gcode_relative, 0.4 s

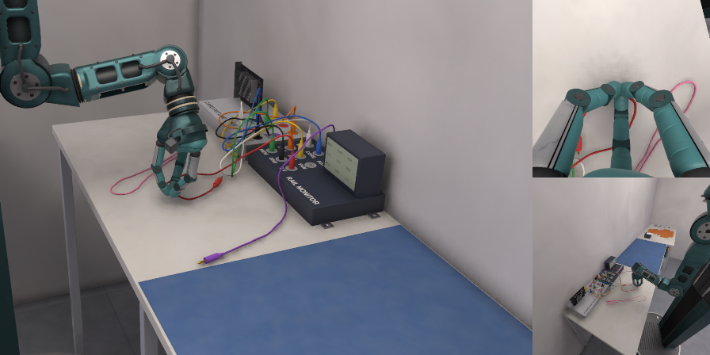R 251 -192 33, -19 8 -98, 0 100 8, 0, tips 0 -8 154, 5 3 153, -8 4 155. Base. Camera -589 -1072 677, 71 54 -45, 63 -77 6

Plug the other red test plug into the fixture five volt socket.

G91 G1 X-3.1 Y3.3 Z-3.8 A0.0 B0.0 C0.0 S4.4
